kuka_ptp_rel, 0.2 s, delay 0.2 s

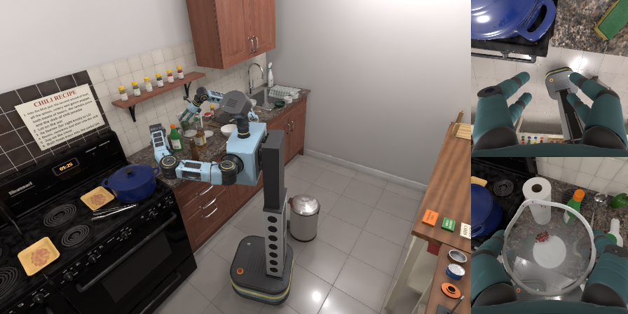R joints 102 64 -69 111 -104 89 -45, 543 -284 1271, 66 0 -75, -1 -100 0, 112, tips 19 -67 128, 19 67 129, -19 60 133, -19 -62 132. L joints 97 17 -81 70 -88 101 -52, 544 57 1139, 3 -3 -100, -27 -96 2, 57, tips 18 37 131, 19 -36 131, -19 -37 131, -19 37 131. Torso joints 763. Base. Camera -330 1114 1984, 31 -77 -56, -95 -31 -10

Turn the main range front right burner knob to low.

R: PTP_REL {A1 -0.03, A2 -0.12, A3 -0.05, A4 -0.14, A5 -0.06, A6 -0.03, A7 -0.03}
R: GRIP(102.3)
R: SET_index({index_x 0.0, index_y -1.0, index_z 0.0})
L: PTP_REL {A1 -0.03, A2 -0.07, A3 -0.02, A4 -0.22, A5 -0.02, A6 -0.02, A7 -0.15}
L: GRIP(57.2)
SET_base({forward -18.1, left -36.0, turn_left 2.29})
